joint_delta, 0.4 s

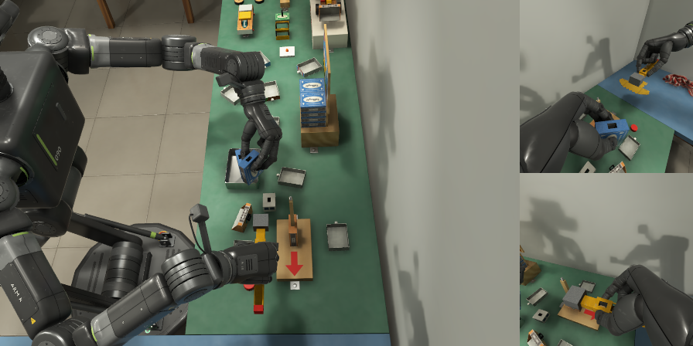R joints 52 50 -23 93 78 -74 34, 557 -273 265, 0 59 -81, 100 1 0, 8, tips 16 30 124, 15 61 125, 6 45 62, -10 43 56, -22 42 51. L joints 70 21 -52 81 87 -66 26, 529 -47 247, -38 -54 -75, -82 57 0, 15, tips 15 -31 125, 25 -60 126, 6 -62 125, -10 -43 56, -22 -42 51. Torso joints 288. Base. Camera 650 -723 1143, -9 58 -81, 100 3 -9

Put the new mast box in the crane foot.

R498500500500500501500492t500514496i502486495m500500500r500500500l500500500 L595429459430366545715485t501489497i499506498m500503499r500499500l501501501 T501 B500500500
